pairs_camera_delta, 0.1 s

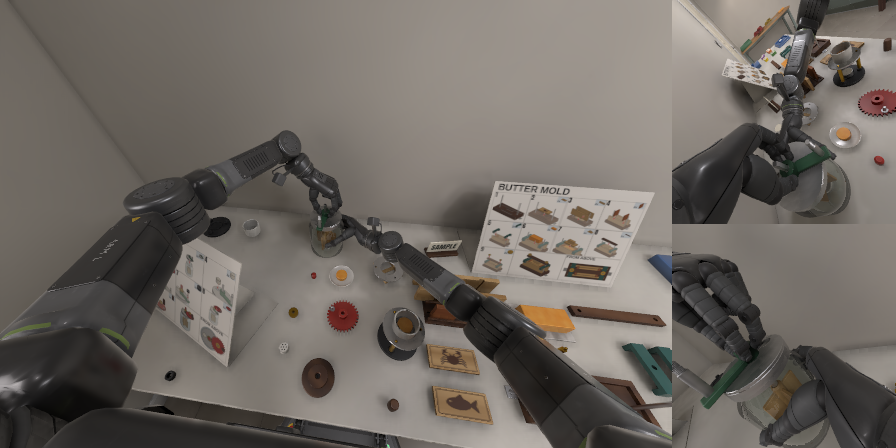R -23 29 761, -93 25 28, 2 -72 69, 96, tips 15 -7 124, 21 116 118, 4 114 121, -12 112 119, -28 107 99. L -32 -40 699, 2 69 72, -98 -12 14, 18, tips 17 -28 125, 25 -62 125, 5 -62 125, -10 -43 56, -22 -42 51. Base. Head 7 46. Camera 651, 0 -69 -72

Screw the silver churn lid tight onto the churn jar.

R: position x=+0 y=+0 z=+0 rotation rx=+0.0 ry=-0.2 rz=+0.0 grip=-4 thumb thumb_x=-1 thumb_y=+52 thumb_z=-2 index index_x=+0 index_y=-26 index_z=+7 middle middle_x=+0 middle_y=-20 middle_z=+3 ring ring_x=+1 ring_y=-10 ring_z=+3 little little_x=+0 little_y=+0 little_z=+1 | L: position x=+0 y=+0 z=+1 rotation rx=+0.0 ry=-0.2 rz=+0.3 grip=+2 thumb thumb_x=-1 thumb_y=+1 thumb_z=+0 index index_x=+0 index_y=-2 index_z=+0 middle middle_x=+0 middle_y=-2 middle_z=+0 ring ring_x=+0 ring_y=+0 ring_z=+0 little little_x=+0 little_y=+0 little_z=+0 | head pan=+0.0 tilt=-0.1
